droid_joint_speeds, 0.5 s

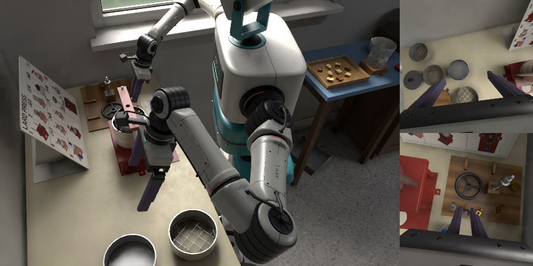R joints 78 73 -102 116 -115 56 36, 440 -323 57, 29 8 -95, 27 -96 1, 23. L joints 116 77 -88 136 -86 98 71, 369 309 312, 34 7 -94, 21 -98 0, 128. Torso joints 380. Base. Camera 284 798 997, -8 -69 -72, -100 8 4

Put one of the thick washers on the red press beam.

[0.42, -0.05, 0.30, 0.40, 0.39, 0.62, 0.25, 0.91, 0.01, 0.00, -0.03, 0.00, -0.01, -0.01, 0.00, 0.00, 0.004, 0.000, 0.000, 0.000]
